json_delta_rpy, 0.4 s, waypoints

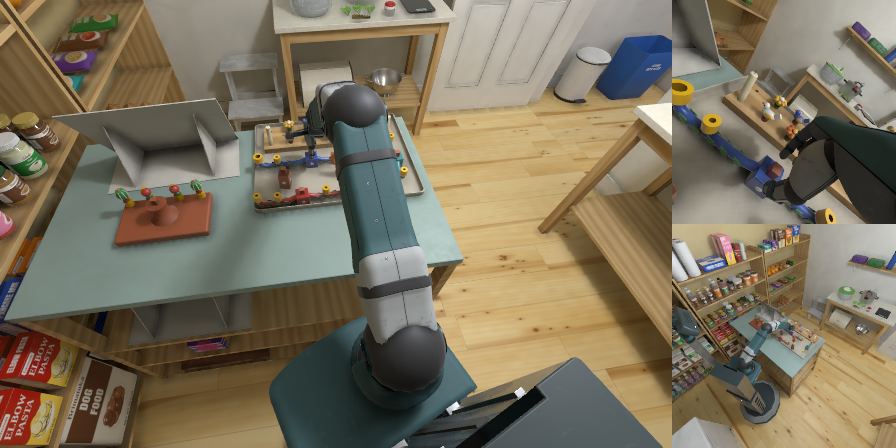R 748 -173 68, 2 6 -100, 94 -35 0, 23, tips 15 21 124, 16 73 125, 6 43 74. Base. Head -29 54. Camera 4 138 768, 51 -28 -81, -48 -88 0

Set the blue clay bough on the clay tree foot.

{"arm": {"position": {"x": -0.3, "y": 0.1, "z": -7.3}, "rotation": {"roll": 0.1, "pitch": -0.1, "yaw": 0.1}, "grip": 0.16, "thumb": {"thumb_x": 0.1, "thumb_y": 7.3, "thumb_z": -1.4}, "index": {"index_x": 0.0, "index_y": -6.3, "index_z": -1.4}, "middle": {"middle_x": 0.0, "middle_y": 0.0, "middle_z": -0.9}}, "head": {"pan": 0.1, "tilt": 0.0}}
